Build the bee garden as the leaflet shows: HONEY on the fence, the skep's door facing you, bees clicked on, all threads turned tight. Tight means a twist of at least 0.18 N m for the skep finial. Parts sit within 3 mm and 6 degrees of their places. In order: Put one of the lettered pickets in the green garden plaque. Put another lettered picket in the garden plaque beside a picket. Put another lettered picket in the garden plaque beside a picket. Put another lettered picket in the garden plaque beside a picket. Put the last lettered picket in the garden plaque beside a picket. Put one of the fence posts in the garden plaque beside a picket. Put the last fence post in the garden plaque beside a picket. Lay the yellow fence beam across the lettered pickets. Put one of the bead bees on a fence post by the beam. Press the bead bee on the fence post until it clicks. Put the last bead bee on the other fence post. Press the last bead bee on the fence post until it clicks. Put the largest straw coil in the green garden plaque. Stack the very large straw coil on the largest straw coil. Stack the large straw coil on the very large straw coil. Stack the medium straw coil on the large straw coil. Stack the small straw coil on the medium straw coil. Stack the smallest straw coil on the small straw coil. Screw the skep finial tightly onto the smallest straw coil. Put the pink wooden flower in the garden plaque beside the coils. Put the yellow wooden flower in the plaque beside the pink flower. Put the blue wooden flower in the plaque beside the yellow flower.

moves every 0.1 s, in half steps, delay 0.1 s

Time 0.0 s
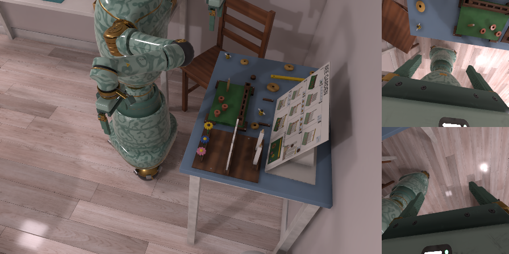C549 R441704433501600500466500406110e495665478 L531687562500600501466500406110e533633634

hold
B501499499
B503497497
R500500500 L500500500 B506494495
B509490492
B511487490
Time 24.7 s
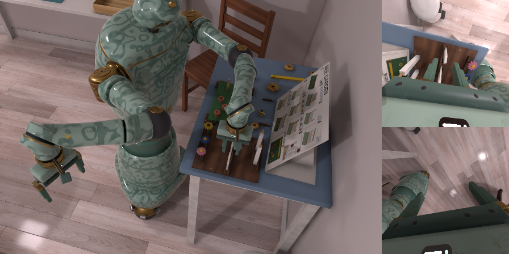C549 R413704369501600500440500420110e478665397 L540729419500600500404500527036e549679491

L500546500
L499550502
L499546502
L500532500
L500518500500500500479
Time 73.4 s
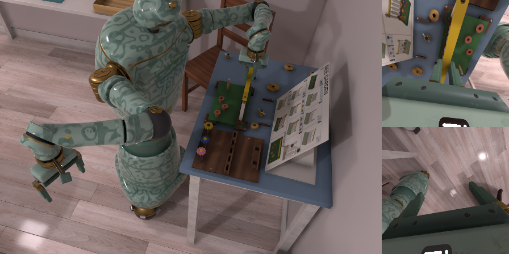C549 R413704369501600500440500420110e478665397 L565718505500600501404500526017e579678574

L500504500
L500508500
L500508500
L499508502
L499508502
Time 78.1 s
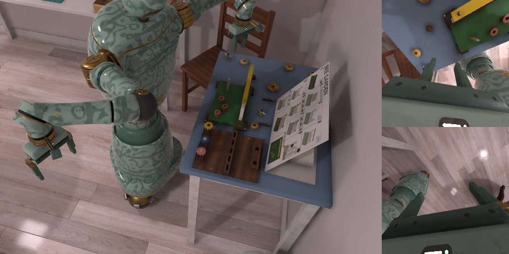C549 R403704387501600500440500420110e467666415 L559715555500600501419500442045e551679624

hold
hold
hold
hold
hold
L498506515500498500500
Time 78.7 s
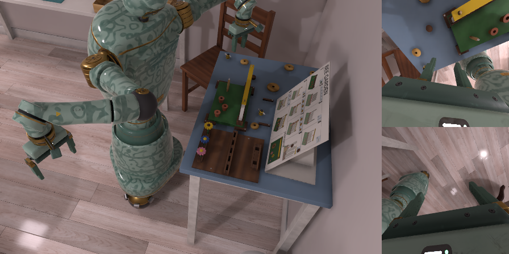C549 R402704387501600500440500420110e467665415 L558715555500600501419500442045e551679624

L496514535500494500500
L493524565500490500500
L492536592500486500500
L490542607500482500500
L490546611500482500500e383546565
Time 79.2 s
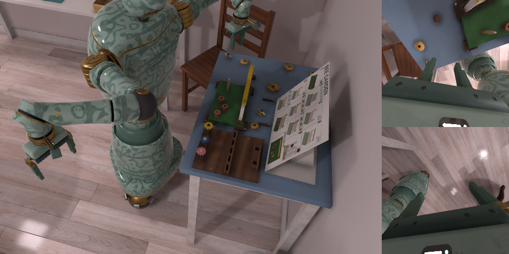C549 R402704387501600500440500420110e467665415 L557721568500600500423500436045e538684635

L490550607500482500500e382552550
Re498500499 L492556596502484501500e393554531
L493562569503488499500e421550513
L495564541e448544503
L499550518e474534497
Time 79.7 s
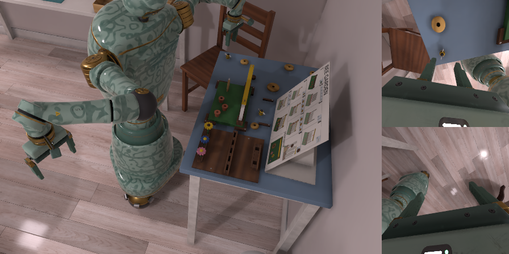C549 R402704387501600500440500420110e467666415 L555736594500600500434499425045e509698647

L499530506500498500500
L499514502
hold
hold
hold
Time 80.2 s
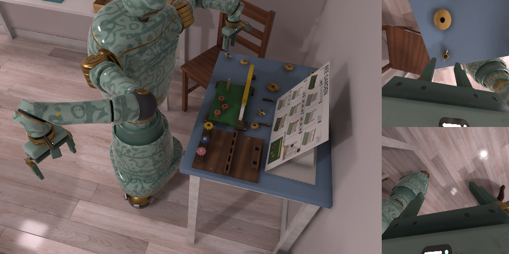C549 R402704387501600500440500420110e467666415 L555744596500600500435500424045e505704647

L500508500
L500518500
L498532499
L498544499e491528492
L499546502e487534490
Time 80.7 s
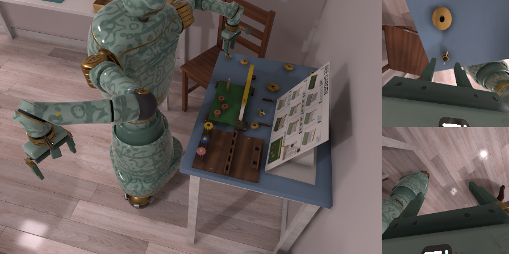C549 R402704387501600500440500420110e467666415 L555749596499600500435500424045e504706646

L499544502e485536489
L498532499
L500518500501500498486
L500508500
L499504502500500500500
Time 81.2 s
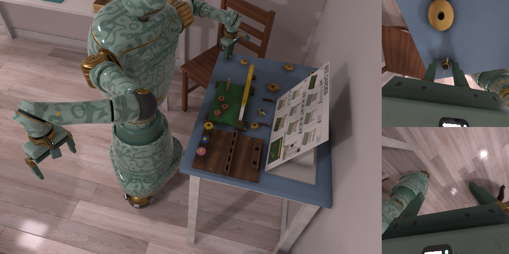C549 R402704387501600500440500420110e467666415 L555758596500600500434500424031e502713644

hold
L500500500500500500469
hold
hold
hold
L500496500
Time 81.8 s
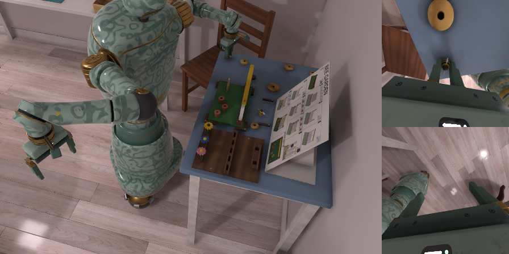C549 R402704387501600500440500420110e467666415 L555759596500600500434500425020e502713644

L498484499500502500500
L500470496500504500500e513480505
L506446481500510500500e536466506
L509428464500518500500e561450502
L516428440499530502500e586444494
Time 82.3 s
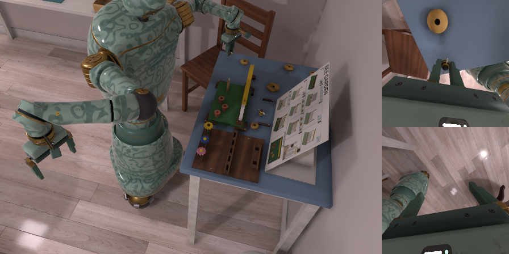C549 R402704387501600499440500420110e467666415 L556749593500600500430500429020e505708645

L522436421499540502500e606444479
L525438411500544500500e615440464
L526438409500546500500e611436455
L525440411499546502500
L524440408497546501500
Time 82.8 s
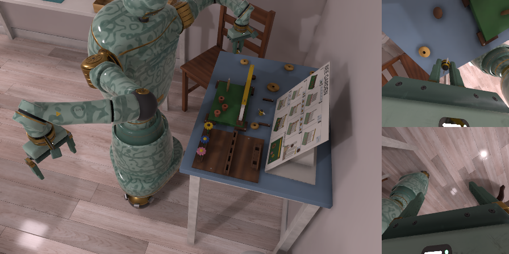C549 R402704387501600499440500420110e467666415 L562732571500600501408500461020e533692638

L524438408498546499500
L525438411498546499500e566428425
L525442411498544499500e554428425
L525444415498542499500
L522456425498536499500
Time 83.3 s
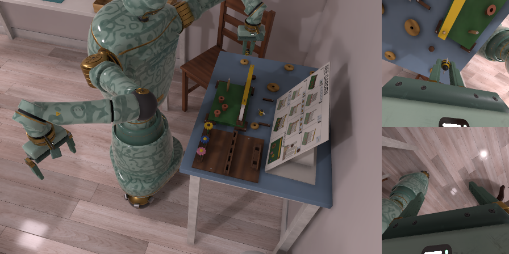C549 R402704387501600500440500420110e467666415 L569715546500600501400500503020e554672618

L518472439498532499500
L513500457498524499500
L510524471498514499500
L504528484498508499500
L500522496
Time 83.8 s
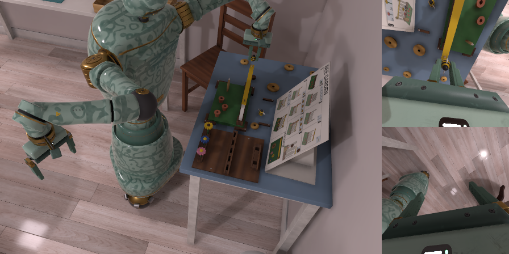C549 R402704387501600500440500420110e467666415 L573714533500600501403500526020e562666604

L500510500
hold
L499500502
L499500502
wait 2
L499500502
L499502502
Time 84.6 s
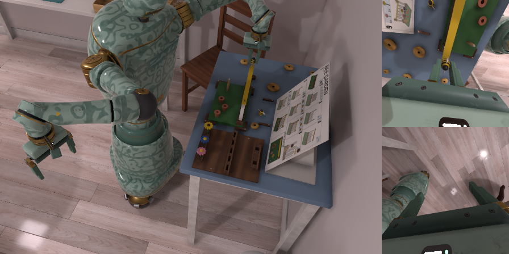C549 R402704387501600500440500420110e467666415 L573716533500600500404500526020e562668604

L499504502
L499508502
L500508500
L500508500
L500508500
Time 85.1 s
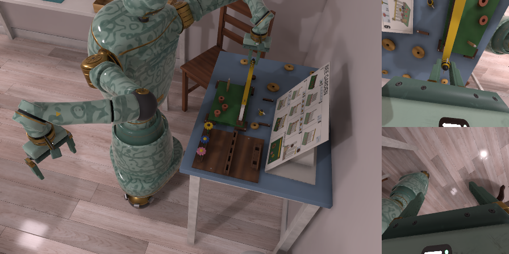C549 R402704387501600500440500420110e467666415 L573718533500600500404500526020e562668604

L499510502
L499510502
L500508500
L500504500
L497502501
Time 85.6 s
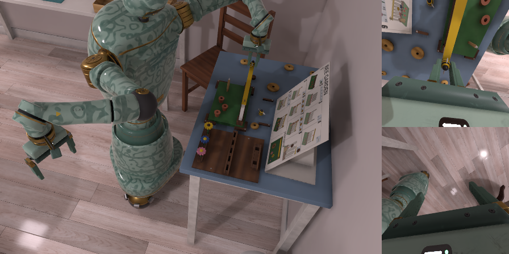C549 R402704387501600500440500420110e467666415 L573721533500600500404500526020e562670604

hold
hold
hold
L500500500500500500514
L500496500
L499482502
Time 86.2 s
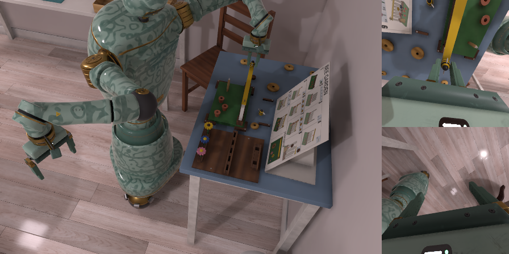C549 R402704387501600500440500420110e467666415 L573721533500600500404500526034e562670604

L497468501
L498464499
L500466500
L500480500501500503500
hold
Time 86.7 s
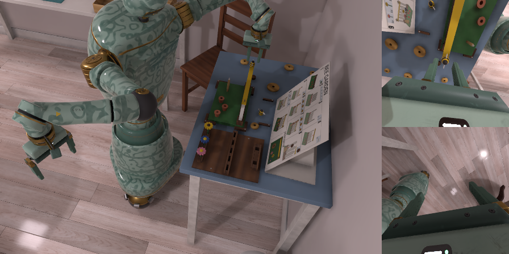C549 R402704387501600500440500420110e467666415 L573714533500600500404500526034e562667604

L500498500500500500500
L499498502500500500466
hold
hold
L500500500
